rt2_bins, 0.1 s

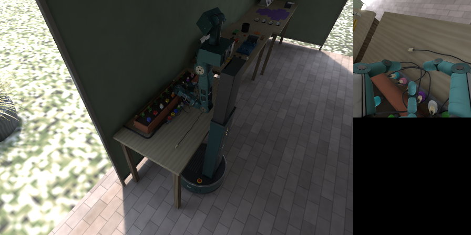R 213 -192 978, -31 -57 -76, 2 79 -61, 53, tips 0 -35 140, 30 17 140, -30 17 140. Base. Camera -397 1081 2154, 37 -57 -73, -85 -53 -1

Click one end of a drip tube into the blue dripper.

0 127 121 122 136 115 110 179 128 125 128 132 131 127 124 131 127 128 128 128
